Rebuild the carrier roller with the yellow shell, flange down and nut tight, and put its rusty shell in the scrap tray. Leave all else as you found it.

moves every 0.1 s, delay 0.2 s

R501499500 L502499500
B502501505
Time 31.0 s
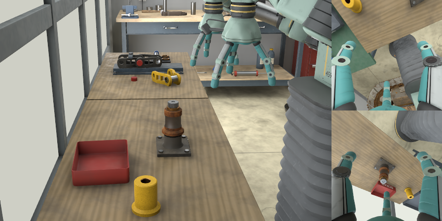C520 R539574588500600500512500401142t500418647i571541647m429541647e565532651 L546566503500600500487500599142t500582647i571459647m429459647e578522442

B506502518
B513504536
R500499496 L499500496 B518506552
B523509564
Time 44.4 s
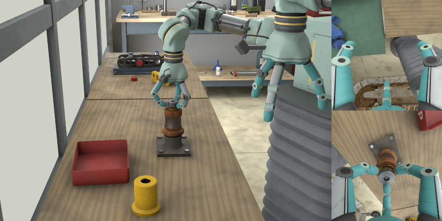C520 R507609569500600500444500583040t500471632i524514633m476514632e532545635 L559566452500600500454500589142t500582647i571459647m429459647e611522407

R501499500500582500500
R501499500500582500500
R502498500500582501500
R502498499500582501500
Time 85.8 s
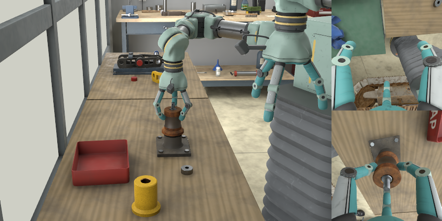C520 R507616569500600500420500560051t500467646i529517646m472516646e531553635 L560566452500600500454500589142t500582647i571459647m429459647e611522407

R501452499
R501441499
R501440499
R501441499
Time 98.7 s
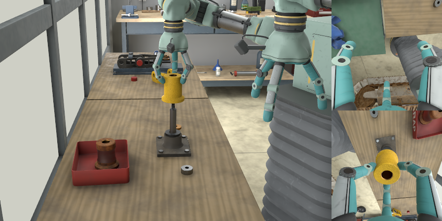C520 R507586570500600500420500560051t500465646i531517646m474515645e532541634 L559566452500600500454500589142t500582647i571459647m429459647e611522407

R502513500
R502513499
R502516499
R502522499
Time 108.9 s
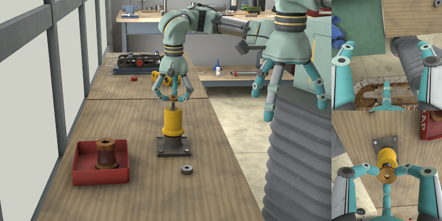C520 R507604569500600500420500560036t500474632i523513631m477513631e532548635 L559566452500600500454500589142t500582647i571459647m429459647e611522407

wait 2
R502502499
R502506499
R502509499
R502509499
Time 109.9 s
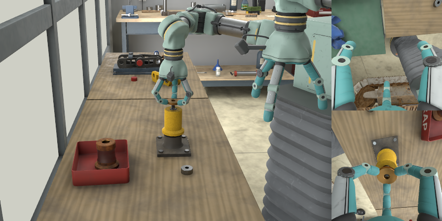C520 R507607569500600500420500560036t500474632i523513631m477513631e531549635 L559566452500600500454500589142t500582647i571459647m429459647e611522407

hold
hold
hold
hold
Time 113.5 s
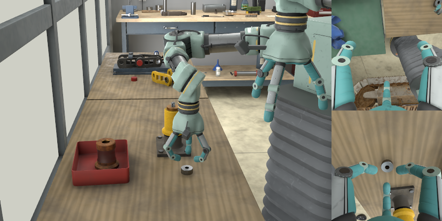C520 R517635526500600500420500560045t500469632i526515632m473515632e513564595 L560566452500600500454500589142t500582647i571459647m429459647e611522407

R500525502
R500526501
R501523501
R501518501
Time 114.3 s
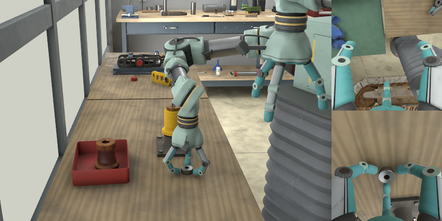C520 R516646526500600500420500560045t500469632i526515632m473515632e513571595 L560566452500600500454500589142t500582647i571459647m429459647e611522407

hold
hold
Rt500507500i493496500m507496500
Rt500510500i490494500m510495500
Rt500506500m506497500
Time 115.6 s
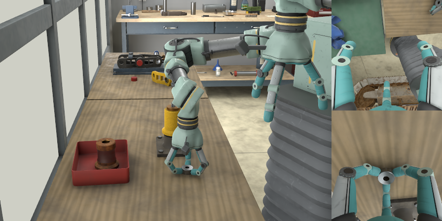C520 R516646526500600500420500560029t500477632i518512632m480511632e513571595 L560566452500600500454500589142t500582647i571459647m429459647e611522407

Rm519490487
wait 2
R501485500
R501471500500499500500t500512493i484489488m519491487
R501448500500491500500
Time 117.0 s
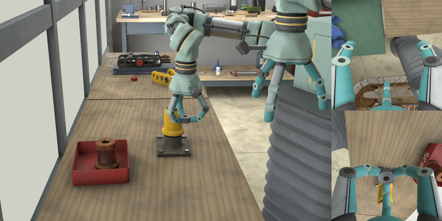C520 R514606537499600500403500522029t500477632i519511632m480511632e515546605 L560566452500600500454500589142t500582647i571459647m429459647e611522407

R485493575501471500500
R489504559501476500500
R492511541501482500500
R496511523
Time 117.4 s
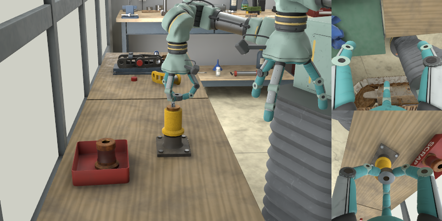C520 R509600561500600499400499490029t500477632i519511632m480511632e527542627 L560566453500600500454500589142t500582647i571459647m429459647e611522407

R498507510501495500500t500517489m524488481
hold
hold
hold
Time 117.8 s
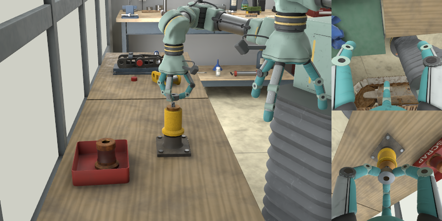C520 R507603569500600500402500478029t500477632i519511632m480511632e532544635 L559566452500600500454500589142t500582647i571459647m429459647e611522407

hold
R502502499
R501505499
R501507498
R501507499
R501506499
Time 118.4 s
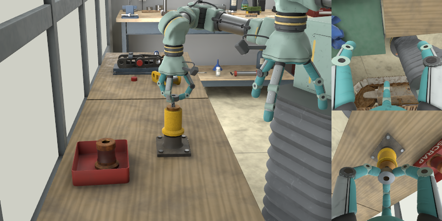C520 R507604569500600500402500478029t500477632i519511632m480511632e532545635 L560566452500600500454500589142t500582647i571459647m429459647e611522407

R502506500500504500500
R501503500500525500500
R501501500500549500500
R502500500500569500500
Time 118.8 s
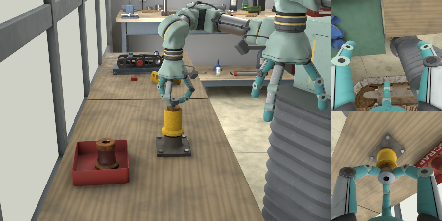C520 R507607569500600500402500479029t500477632i519511632m480511632e532546635 L559566452500600500454500589142t500582647i571459647m429459647e611522407

R502499500500578501500
R502499500500582501500
R502499500500583501500
R502499499500583500500
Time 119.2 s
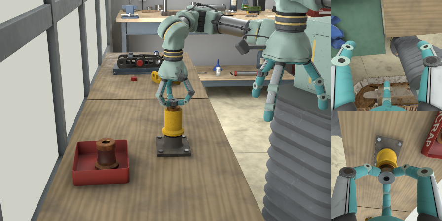C520 R507608569500600500408500538029t500477632i519512632m480511632e531548635 L560566452500600500454500589142t500582647i571459647m429459647e611522407

R502499499500583500500
R502499499500583500500e498504498
R502499499500583500500
R502499499501582500500
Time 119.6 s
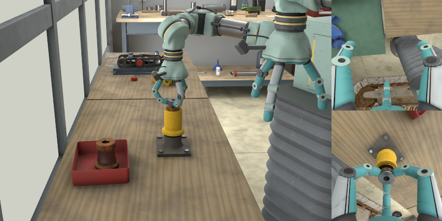C520 R507608569500600500472500596029t500477632i519512632m480511632e531550635 L559566452500600500454500589142t500582647i571459647m429459647e611522407

R501499499501582500500i478484481m525487481
R501499499501583500500
R501499499500583500500
R501499499500583501500
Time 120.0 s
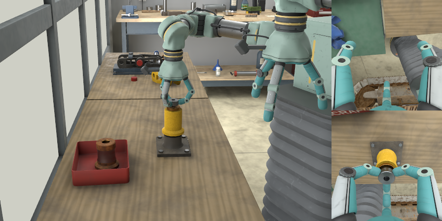C520 R507608569500600500557500582029t500477632i519512632m480511632e531552635 L560566452500600500454500589142t500582647i571459647m429459647e611522407

R501499499500583500500
R501499499500583500500
R501499499500583500500
R501499499500583500500
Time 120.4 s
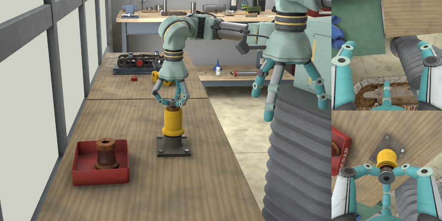C520 R507608569500600500600500506029t500477632i519511632m480511632e531555635 L560566452500600500454500589142t500582647i571459647m429459647e611522407

R501499499500583500500e497506496
R501499500500582500500i479484481m524488481
R501499500500582500500
R501499500500583500500
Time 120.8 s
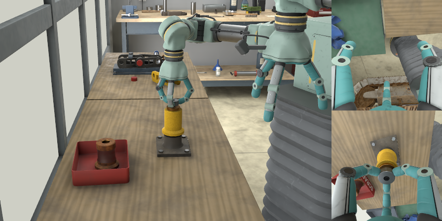C520 R507608569500600500567500426029t500477632i519511632m481511632e531558635 L560566452500600500454500589142t500582647i571459647m429459647e611522407

R501499500500579500500
R501499500500558500500
R501499500500534500500
hold
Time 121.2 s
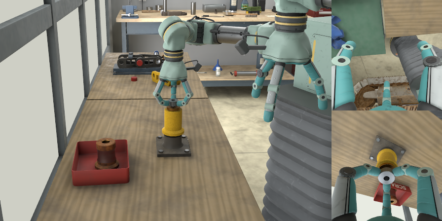C520 R507608569500600500484500401029t500477632i519511632m481511632e530560634 L560566452500600500454500589142t500582647i571459647m429459647e611522407

hold
hold
hold
R501499500499498500500t500509495i488491492m513493492
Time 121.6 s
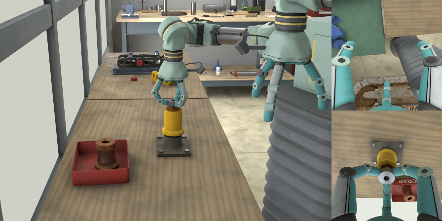C520 R507608569500600501456501410029t500477632i519511632m481511632e530561634 L560566452500600500454500589142t500582647i571459647m429459647e611522407

R501499500499492500500t500500501i499500500m501500500
R501499500500471500500t500498500i501501500m499501500
R502499500500448500500t500497500i502501500m498501500
R502500500500430500500t500496500i503501500m497502500
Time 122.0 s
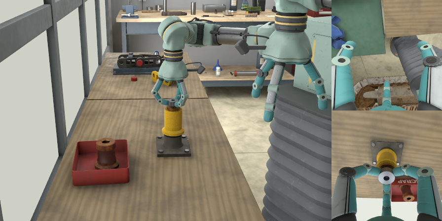C520 R507608569500600500460500408031t500476632i520512632m480511632e530561634 L560566452500600500454500589142t500582647i571459647m429459647e611522407

R502499500500422500500t500497500i503501500
R502499500500419500500m498502500
R502498500500417500500i502501500m498501500
R502498500500417500500
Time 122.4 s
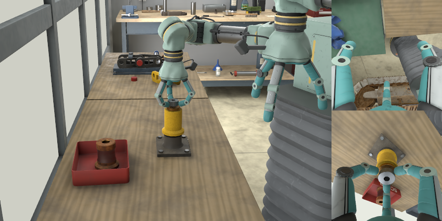C520 R507608569500600500530500405038t500472632i523513633m477513632e531559635 L559566452500600500454500589142t500582647i571459647m429459647e611522407

R501498500500417500500
R501498500500417500500e499489499 Le499501500
R501498499500417500500
R502498500500418500500
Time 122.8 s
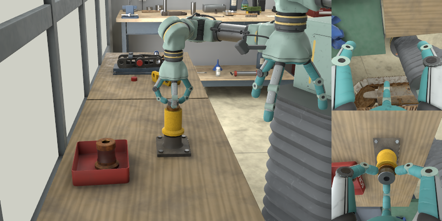C520 R507608569500600500593500464041t500472632i524514633m475514632e531557635 L560566452500600500454500589142t500582647i571459647m429459647e611522407

R502498500500418500500
R502498500500418500500
R501498500500417500500
R501498500500417500500
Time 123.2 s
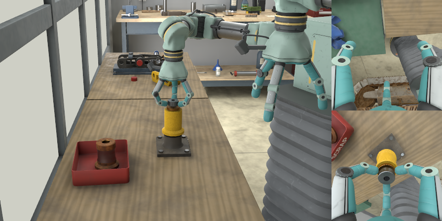C520 R507608569500600500586500550041t500472632i525514633m475514632e531553635 L559566452500600500454500589142t500582647i571459647m429459647e611522407

R501498500500417500500
R501498500500417500500
R502498500500417500500
R502498500500417500500e500490499
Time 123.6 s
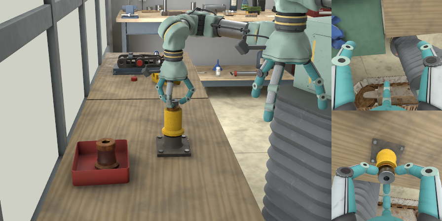C520 R507608569500600500514500599041t500472632i525514633m475514632e531551635 L559566452500600500454500589142t500582647i571459647m429459647e611522407

R502498499500418500500
R502498500500418500500
R502498499500418500500
R502498500500417500500
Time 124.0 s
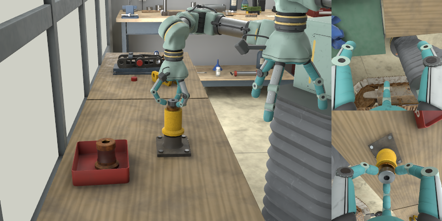C520 R507608569500600500432499573041t500472632i525514633m475514632e531549636 L560566452500600500454500589142t500582647i571459647m429459647e611522407

R501498500500421500500
R501498500500442500500
hold
R501498499500486500500
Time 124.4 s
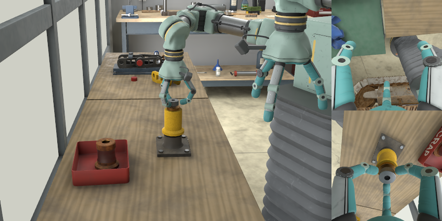C520 R507608569500600500400500494041t500472632i525514633m475514632e532547636 L559566452500600500454500589142t500582647i571459647m429459647e611522407

hold
hold
R502499500
hold
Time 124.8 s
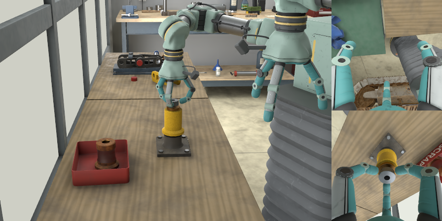C520 R507607569500600500403500475041t500472632i525514633m475514632e532546636 L559566452500600500454500589142t500582647i571459647m429459647e611522407

R502499500500501500500t500506500i496497500m504498500
R501499500
R501499500500502500500i496498500m504498500
R501499500500503500500t500498500i499500500m501500500
R501499500500517500500t500504497i491495494m508496495
R501499500500540500500t500510494i484491489m515491490
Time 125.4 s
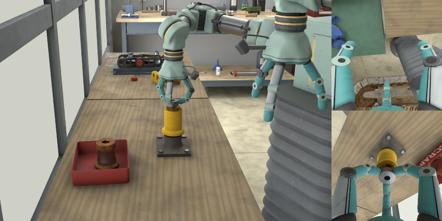C520 R507608569500600500403500475033t500476632i522512633m479512633e532546636 L560566452500600500454500589142t500582647i571459647m429459647e611522407

R501499500500562500500t500509495i486493491m513492491
R502498500500575500500t500509496i485493492m513492492
R502498500500580500500t500510495i484493490m514492491e498505498
R502498500500582500500t500511494i482492489m516491489
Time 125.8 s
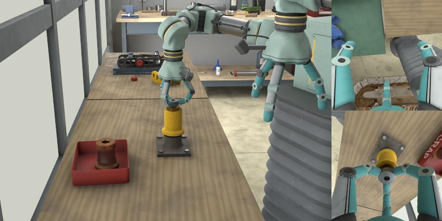C520 R507608569500600500400500508030t500477631i521510631m481511631e532547636 L559566452500600500454500589142t500582647i571459647m429459647e611522407

R501498500500583500500t500512493i481491487m517490488
R501498500501583500500m517489487
R501498500501583500500
R501498501501583500500m517490488
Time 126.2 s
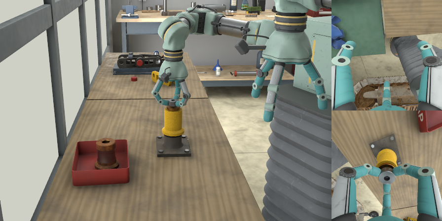C520 R507608569500600500442500581029t500477631i520511632m481511631e532549636 L559566452500600500454500589142t500582647i571459647m429459647e611522407

R501498501500583501500t500511493i482492488m516490488
R502498501500583501500t500511494i483492489m516491489e499505499
R502498501500583500500m515491489
R502498501500583500500m515491490
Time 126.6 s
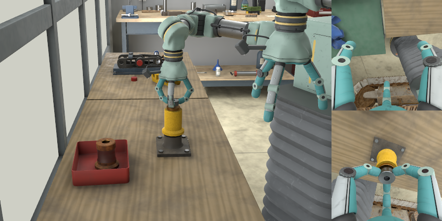C520 R507608569500600500527500596029t500477631i520511632m481511631e531552636 L560566452500600500454500589142t500582647i571459647m429459647e611522407

R502498501500583500500t500510494i484493490
R502498501500583500500
R502498501500583500500
R502498501500582500500
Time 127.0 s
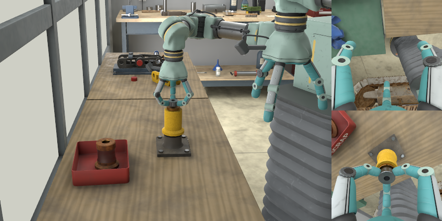C520 R507608569500600500592500538029t500477631i520511632m480511631e531554636 L559566452500600500454500589142t500582647i571459647m429459647e611522407

R502498501500582499500m514492490
R502498501500583499500i485493491e497505496
R502498501500583499500m514492491
R502498500500583500500t500509495
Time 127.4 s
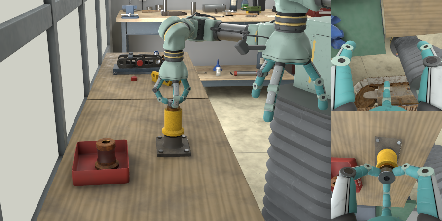C520 R507608569499600500588500452029t500477631i520511632m480511631e531557636 L559566452500600500454500589142t500582647i571459647m429459647e611522407

R502498500500583500500
R502498500500583500500
R502498500500569500500
R502498500500545500500
